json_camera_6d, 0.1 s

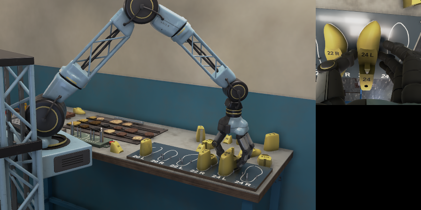R 290 208 1508, 0 96 27, 86 13 -48, 47, tips 0 -38 177, 30 43 178, 0 32 179, -30 43 178. Base. Camera 594, 3 -97 -23
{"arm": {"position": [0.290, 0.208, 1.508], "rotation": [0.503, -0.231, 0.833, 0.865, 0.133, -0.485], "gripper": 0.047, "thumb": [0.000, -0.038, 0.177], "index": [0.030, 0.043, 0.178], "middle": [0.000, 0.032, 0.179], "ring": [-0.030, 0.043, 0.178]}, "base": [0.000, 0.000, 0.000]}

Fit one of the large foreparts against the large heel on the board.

{"arm": {"position": [0.290, 0.216, 1.510], "rotation": [0.502, -0.233, 0.833, 0.865, 0.131, -0.485], "gripper": 0.032, "thumb": [0.000, -0.028, 0.175], "index": [0.030, 0.044, 0.178], "middle": [0.000, 0.017, 0.175], "ring": [-0.030, 0.044, 0.178]}, "base": [0.000, 0.000, 0.000]}
